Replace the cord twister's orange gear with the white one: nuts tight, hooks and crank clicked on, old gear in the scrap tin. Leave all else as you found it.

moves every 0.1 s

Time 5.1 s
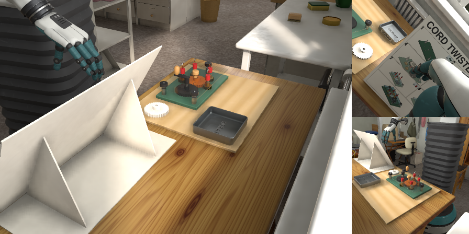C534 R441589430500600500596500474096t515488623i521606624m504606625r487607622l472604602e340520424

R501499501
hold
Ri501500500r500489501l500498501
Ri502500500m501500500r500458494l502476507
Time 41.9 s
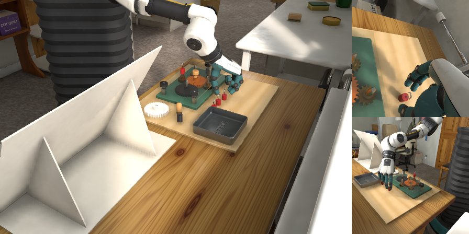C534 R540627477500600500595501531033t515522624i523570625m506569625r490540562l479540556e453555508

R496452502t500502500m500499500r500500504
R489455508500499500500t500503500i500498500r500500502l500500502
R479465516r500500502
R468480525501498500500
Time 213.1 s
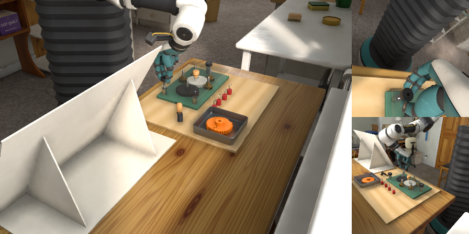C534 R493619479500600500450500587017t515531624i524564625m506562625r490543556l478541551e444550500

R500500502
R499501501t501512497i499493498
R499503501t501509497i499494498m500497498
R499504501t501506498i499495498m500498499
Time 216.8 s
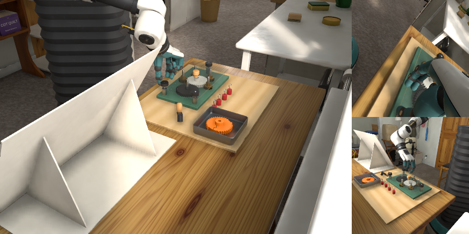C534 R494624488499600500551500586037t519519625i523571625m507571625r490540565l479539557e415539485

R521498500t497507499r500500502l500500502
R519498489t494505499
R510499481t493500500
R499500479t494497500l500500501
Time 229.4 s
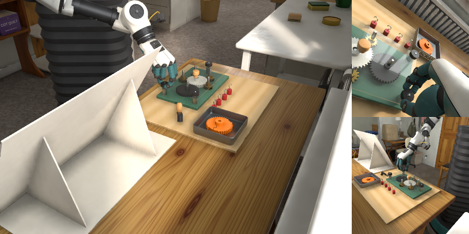C534 R492623479500600500573500432016t515532624i524562625m505564625r490543557l478542552e396551498

R500498501500527500500t503522492i498489496m500488495r499501499
R500499501500526501500t505521493i497489497
R500498500500517501500t507519493i497490497m500489495l500500499
Rt509517495i497492498m500491496r500500499
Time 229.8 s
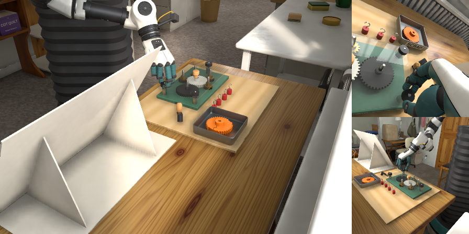C534 R492623479500600500551500414016t511532623i524561625m505564625r489543556l478542551e400559506

Rt509514496i498494498m500492497
Rt510511497i498496498m500493497
Rt509508498i498496499m500494498
Rt505505499i499497499m500497499
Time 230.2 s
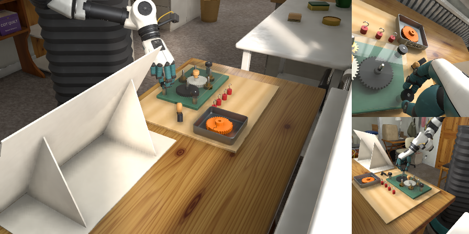C534 R492623479500600500550500414018t514531624i524564625m506564625r490543556l478542551e400559506

R499499501500501500500t500501500i500498500m500499500
Rt498499500i500500499m500503501
R501499501t498497499i500502499m500505500
R502494501500498500500t500492500i500507500m500508500r500499502l500499501
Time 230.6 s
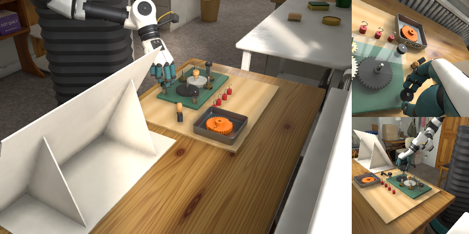C534 R492623479500600500550500413023t512528624i524566625m506567625r490543556l478542551e400559506

R504482501500494500500t501493500i499507500m500506500
R511476502500489500500t502495501m500503500r500498506l501498505
R525483503499485500500t502498501i499501500r500499504l501499504
R537493505500483500500l501499506
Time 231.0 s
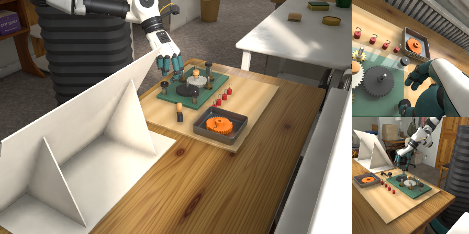C534 R498617480500600500563500422035t514522625i523572625m506572625r490541561l478540555e401555501

R543498507500482500500t501500500r500500502
R544498506500482500500r500500502l501499503
R544498506500482500500t501500500r500500502l500500502
R544498505500482500500t501500500r500500502
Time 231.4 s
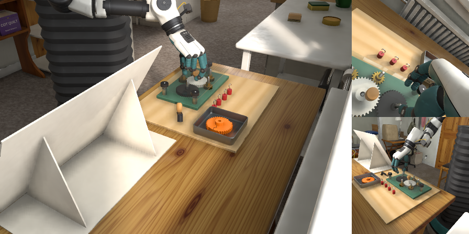C534 R516617482499600500580501441035t515522625i523571625m506572625r490541564l478539559e414561506

R542499506499482499500r500500502l500500501
R542498505499482499500
R542498506500482500500r500499501
R542498505500482500500r500499501
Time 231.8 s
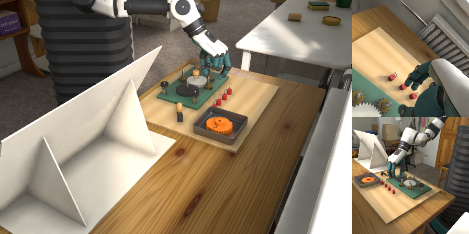C534 R533617484499600500593501463035t515522625i523571625m506572625r490540565l478539560e431564512

R539502506500482499500
R532506504499485499500
R520513503
R509515502500493500500
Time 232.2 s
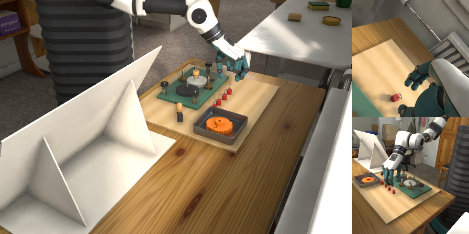C534 R545621485499600500598501479035t515522625i523571625m506572625r490540566l478539560e446562517

R502509502500486500500
R500500500500477499500
R498498499500474499500
R498498500500473500500
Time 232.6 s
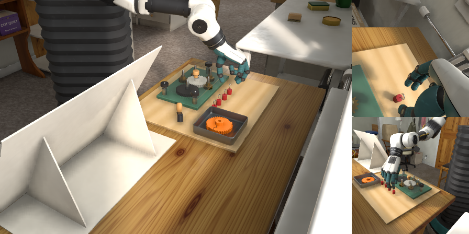C534 R545623485500600500600500509035t515522625i523571625m506572625r490540566l478539560e449559514

R499498501500476500500
R500497502500481500500
R499498501500490500500
hold
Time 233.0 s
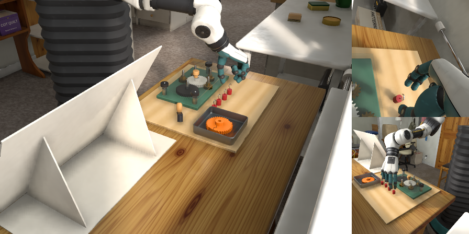C534 R545623485500600500595500531035t515522625i523571625m506572625r490540566l478539560e455554512

hold
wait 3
R498497502
hold
hold
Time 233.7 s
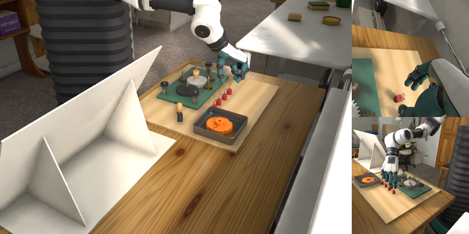C534 R545623485500600500595500531035t515522625i523571625m506572625r490540566l478539560e454555511

hold
R500511500t500505499i500498500m500498499
R501523500t502522494i499490498m500490497r500501498l501500498
R501527501t501510498i500496499m500496499r500501500l501500499
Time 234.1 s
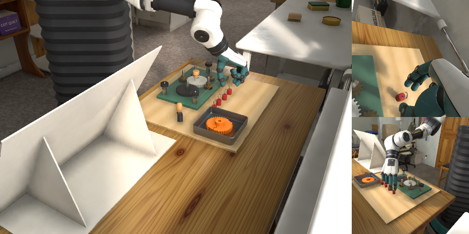C534 R545628485500600500595500531024t515529623i523568625m506568624r490540565l478539560e458553513

R501519501t502523492i499488497m500488496r500501498l501501498
R499509501t499489503i501504501m501503502r500500501l500500501
Rt498485504
Rt498483504i501507502m500507503
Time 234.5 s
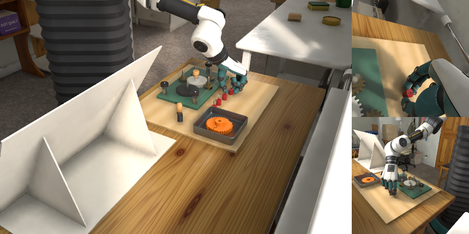C534 R546633485500600500595500531021t515530623i524566625m506566625r490541565l479539559e463551515

R499498502t499494501i500503501m500503501
Ri500501500m500501500
Rt501502500i500499500m500499500
Rt501513500i500488500m500489500
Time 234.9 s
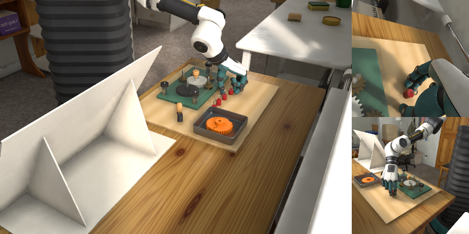C534 R546633485500600500595500531030t515524624i524569625m506569625r490540566l479539560e464551516

Rt501507499i500497500m500497499l500500499
Rt501513497i499494498m500494498r500500497l500500498
Rt501517494i499492497m499492496l501500497
Rt501515496m499491498r500500497l501501497
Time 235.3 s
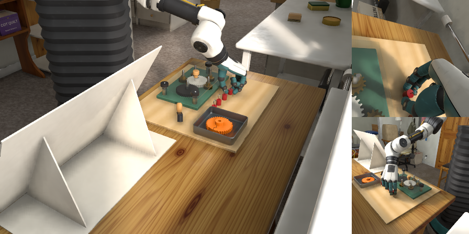C534 R546633485500600500595500531009t516537622i523560624m506561624r490540563l479539558e463551516

Rt500510497m500493498r500500497
R498493501l501501498
R498485501t500510497r500500497l500500498
R498473501l500500498
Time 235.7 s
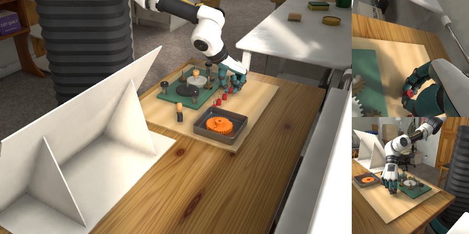C534 R546632485500600500595500531007t516538623i524559624m506560625r490540560l479540555e461552515

R499460501500499499500r500501497l500500498
R492457504
R480463508500499500500t501511496r500501498l500501498
R467476515
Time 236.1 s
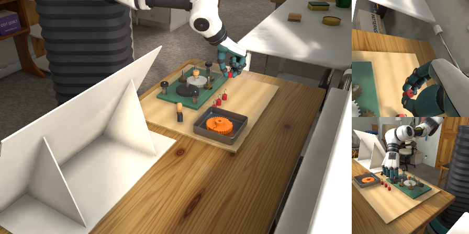C534 R542617486500600500595500532007t516538623i524559624m506560625r490541558l479540553e448556508

R458488519500499500500
R451496522r499501499l500501499
R449499523501499500500
R451499522501499500500
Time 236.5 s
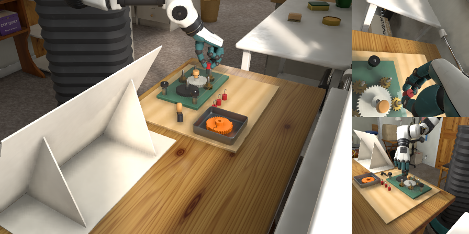C534 R524614494501600499595500533007t516538623i524559624m506560625r490542556l478542551e424555499

R451501522
R458505520501499501500
R472511514
R487513507
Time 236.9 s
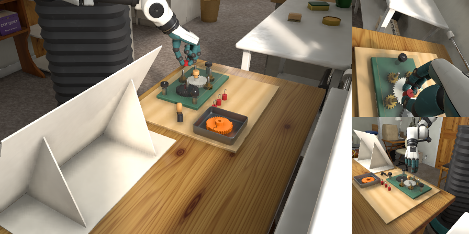C534 R508616501500600500594500534007t516538623i524559624m506560625r490542556l478542551e408549493

R496508503
R499502501
R500499501
hold
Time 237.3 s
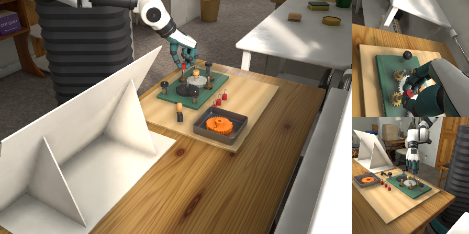C534 R507618501500600500594500534007t516538623i524559624m506560625r490542556l478542551e407550494

hold
hold
R501499501
R502500501
hold
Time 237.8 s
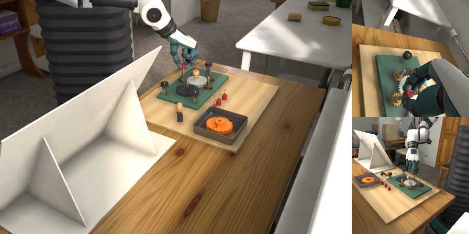C534 R507619501500600500594500534007t516538623i524559624m506560625r490542556l478542551e407550494

hold
R500498501
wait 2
R500500500
R499501500
R499502500
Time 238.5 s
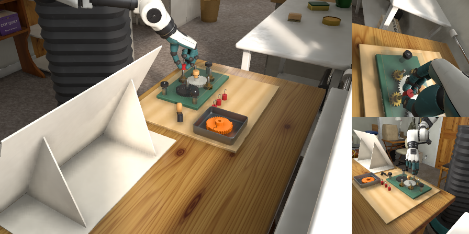C534 R507619501500600500594500534007t516538623i524559624m506560625r490542556l478542551e408550494

R500503501
R501504501
R501504501
R500502501499499500500
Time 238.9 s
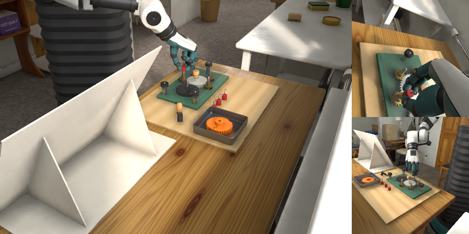C534 R507621501500600500594500534007t516538623i524559624m506560625r490542556l478542551e408552496

hold
hold
R500502501
R500504501
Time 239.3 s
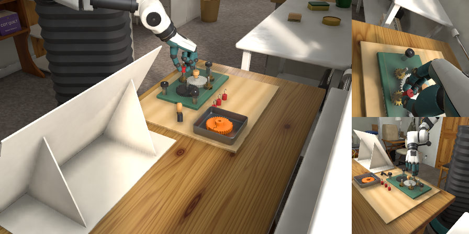C534 R507622501500600500594500534007t516538623i524559624m506560625r490542556l478542551e408552496

R500504501
R500503501
R500503501
R501503500
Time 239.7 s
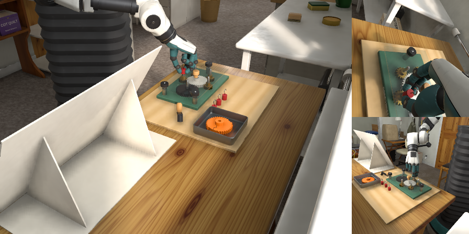C534 R507623501500600500594500535007t516538623i524559624m506560624r490542556l478542551e408553498

hold
hold
hold
R500500500
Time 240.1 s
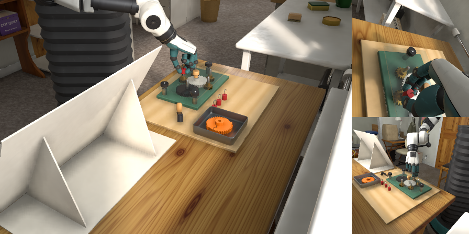C534 R507623501500600500594500535007t516538623i524559624m506559624r490542556l478542551e408554498

R500497501t499511496r500501499
R500496501
R500496501
R500496501
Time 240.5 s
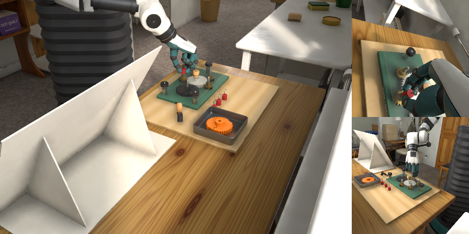C534 R507622501500600500594500534007t516538623i524559624m506560625r490543556l478542551e408553497

hold
hold
R501497501500501500500t500506498i499498499m500496498
Rt500501500i500499500m500499500
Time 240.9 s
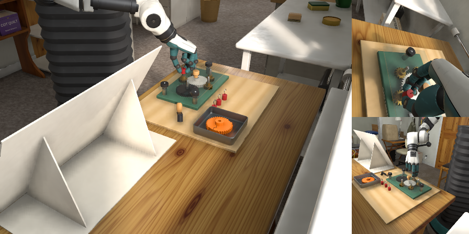C534 R507622501500600500594500534008t516537623i524559624m506560625r490543556l478542551e408553497

Rt500498500i500502500m500502500
Rt500496500i500504500m500504500
R500498501t500492500i500508500m500507500r500499502l500499501
R500497501t499490500i500508500m500507500r501497503l501497503
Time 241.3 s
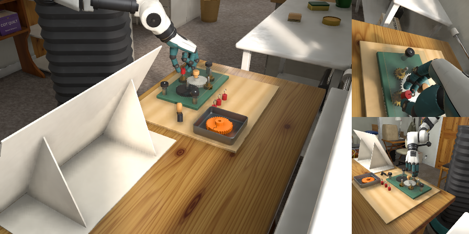C534 R507622501500600500594500534020t516531624i524565625m506566625r490542557l478541551e408553497

R500486501t499493501i500504501m500504501r500498506l500499504
R501473499r500499504l501499503
R510469493500501500500l500501504
R521474485500502500500r500500502l501499504
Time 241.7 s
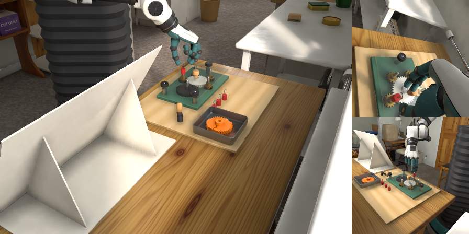C534 R509613499500600500595500533028t515525625i524568625m506569626r490540561l478540556e408546491

R533484476500503500500r500500502l501499504
R541493470500503500500r500500502
R544498469500503500500i500501500r500500502l500500501
R544499469500503500500r500500502
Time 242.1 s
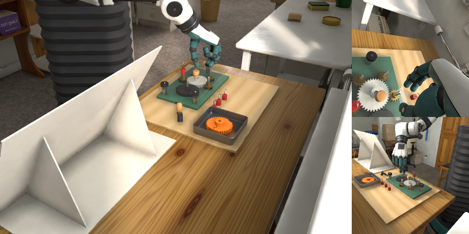C534 R525610487500600500596500529028t515525625i524568626m506569626r490540564l479539559e423550494

R542500469499503500500r500500502
R538503472
R526513481499502499500
R514524490
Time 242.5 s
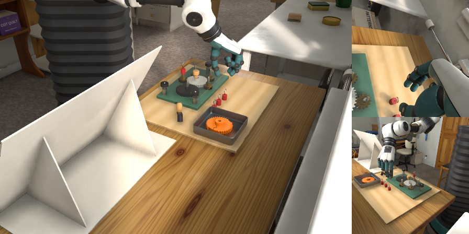C534 R539614477500600501597500526029t515525625i524569626m506569626r490540566l479539559e444552502

R503528497
R500523500499500500500
R498513501
hold
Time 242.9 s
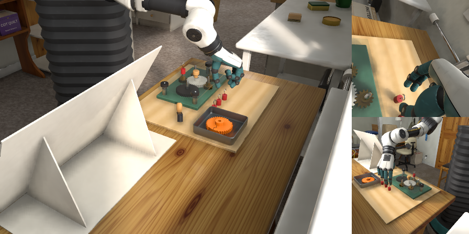C534 R540623476500600500597500526029t515525625i524569626m506569626r490540566l479539559e450553507

hold
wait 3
R498498500
hold
hold
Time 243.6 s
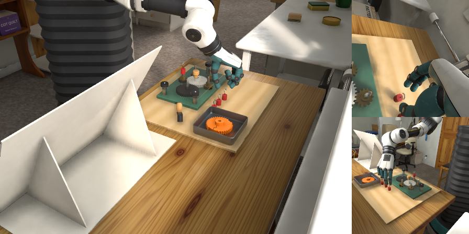C534 R539623476500600500597500526029t515525625i524569626m506569626r490540566l479539559e450553506

hold
R500504501500505500500
R502512501500509500500
R502518502500507500500
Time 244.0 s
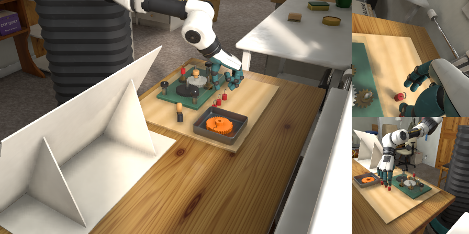C534 R540625476500600500598500520029t515525625i524569626m506569626r490540566l479539559e450554508

R501518502
R500515501
R499511501
R499505501
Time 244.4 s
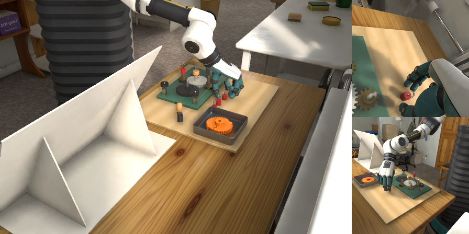C534 R540632476500600500598500518029t515525625i524569626m506569626r490540566l479539559e456553511

hold
hold
hold
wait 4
Rt500511500i500489500m500489500
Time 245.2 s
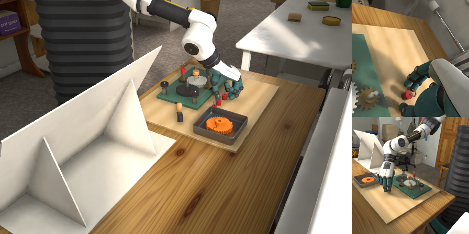C534 R540633476500600500598500518029t515525625i524569626m506569626r490540566l479539559e456553511

Rt500505499i499497499m500497499
R499497502t500504499i500496499m500495499
Rt500501500i500499500m500498500
Rt501507499i500495500m500495499r500500499l500500499
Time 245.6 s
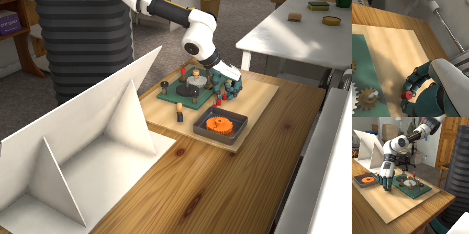C534 R540633476500600500598500518016t515532624i524563625m507562625r490540566l479539559e456553511

Rt500502500i500497500m500496500r500500501l501500500
Ri500499500m500499500r500500501
Rt500505499i499497499m500497499r500500499l500500499
Rt501512496i499495498m499495497r500500497l500500497
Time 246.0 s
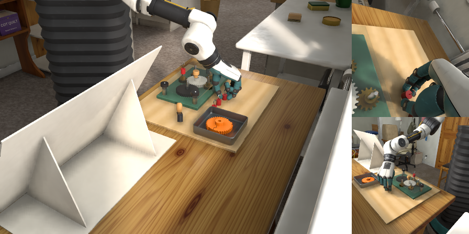C534 R540633476500600500598500518011t515534624i524560625m507559625r490540566l479539559e456553511

Rt501510497i499496499m499496498
R498493501i499495498m500495498r500500497l501501497
R498486501i499495499r500500497
R498473501500499500500r500500497l501501498
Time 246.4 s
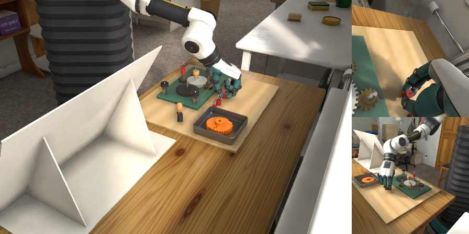C534 R540631476500600500598500518008t516536623i523559625m506558625r490540562l479540555e454554510

R498461501500497500500t500509497r500500497l500500498
R495456507500496500500i499495498l500500498
R488463519500495500500t500511497i499494498m499495498r500501497l500500498
R480476533500495500500t500512496i499493498m499494498l500501498
